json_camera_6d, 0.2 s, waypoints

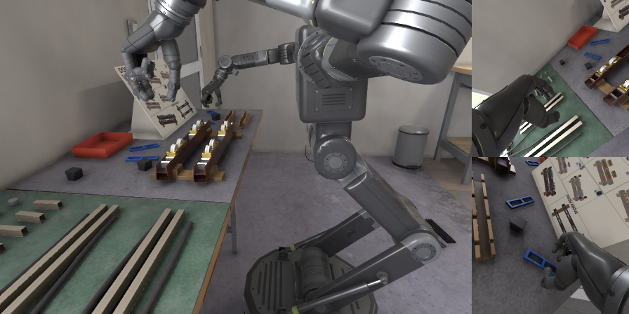R -116 -243 1411, 4 92 39, -81 25 -52, 21, tips 16 22 107, 17 72 107, 6 44 74, -10 40 66, -22 39 60. L -142 -117 526, 3 92 39, 95 10 -31, 33, tips 15 -23 124, 24 -71 125, 6 -71 125, -10 -40 66, -22 -39 60. Base. Camera 1196, -3 -92 -38
{"right": {"position": [-0.116, -0.243, 1.411], "rotation": [0.579, 0.296, -0.759, -0.814, 0.252, -0.523], "gripper": 0.021, "thumb": [0.016, 0.022, 0.107], "index": [0.017, 0.072, 0.107], "middle": [0.006, 0.044, 0.074], "ring": [-0.010, 0.040, 0.066], "little": [-0.022, 0.039, 0.060]}, "left": {"position": [-0.142, -0.117, 0.526], "rotation": [0.325, -0.379, 0.866, 0.945, 0.102, -0.310], "gripper": 0.033, "thumb": [0.015, -0.023, 0.124], "index": [0.024, -0.071, 0.125], "middle": [0.006, -0.071, 0.125], "ring": [-0.010, -0.040, 0.066], "little": [-0.022, -0.039, 0.060]}, "base": [0.000, 0.000, 0.000]}

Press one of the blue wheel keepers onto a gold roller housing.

{"right": {"position": [-0.115, -0.236, 1.413], "rotation": [0.578, 0.297, -0.760, -0.815, 0.250, -0.522], "gripper": 0.021, "thumb": [0.016, 0.022, 0.106], "index": [0.017, 0.072, 0.107], "middle": [0.006, 0.044, 0.074], "ring": [-0.009, 0.040, 0.066], "little": [-0.021, 0.039, 0.060]}, "left": {"position": [-0.142, -0.117, 0.526], "rotation": [0.325, -0.379, 0.866, 0.945, 0.103, -0.309], "gripper": 0.034, "thumb": [0.015, -0.022, 0.124], "index": [0.024, -0.071, 0.125], "middle": [0.006, -0.072, 0.125], "ring": [-0.010, -0.040, 0.066], "little": [-0.021, -0.039, 0.060]}, "base": [0.000, 0.000, 0.000]}
